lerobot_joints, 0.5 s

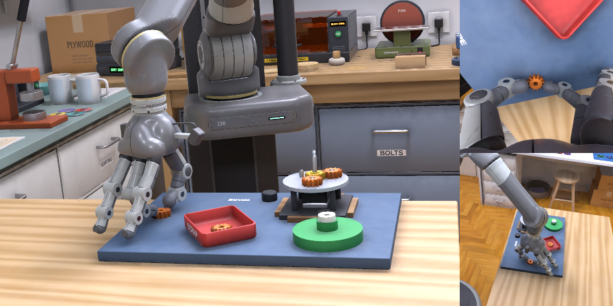R joints -10 34 -37 105 11 58 -17, 564 -172 30, 0 0 -100, 79 -62 0, 25, tips 0 -27 158, 30 119 162, 0 22 160, -30 119 161. Torso joints 698. Camera 1838 -117 445, -97 6 -25, 8 99 -8
{"j1.pos": -10.3, "j2.pos": 34.4, "j3.pos": -37.1, "j4.pos": 104.9, "j5.pos": 11.0, "j6.pos": 57.9, "j7.pos": -16.9, "grip.pos": 17, "thumb_x.pos": 0.0, "thumb_y.pos": -26.5, "thumb_z.pos": 157.8, "index_x.pos": 30.3, "index_y.pos": 118.7, "index_z.pos": 162.3, "middle_x.pos": 0.0, "middle_y.pos": 22.2, "middle_z.pos": 159.8, "ring_x.pos": -30.3, "ring_y.pos": 119.2, "ring_z.pos": 161.4, "t1.pos": 697.7}

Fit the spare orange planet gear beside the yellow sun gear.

{"j1.pos": -12.5, "j2.pos": 32.4, "j3.pos": -38.4, "j4.pos": 104.8, "j5.pos": 8.7, "j6.pos": 60.3, "j7.pos": -14.7, "grip.pos": 7, "thumb_x.pos": 0.0, "thumb_y.pos": -21.3, "thumb_z.pos": 155.9, "index_x.pos": 30.3, "index_y.pos": 108.9, "index_z.pos": 169.7, "middle_x.pos": 0.0, "middle_y.pos": 14.7, "middle_z.pos": 156.9, "ring_x.pos": -30.3, "ring_y.pos": 104.2, "ring_z.pos": 171.5, "t1.pos": 697.7}
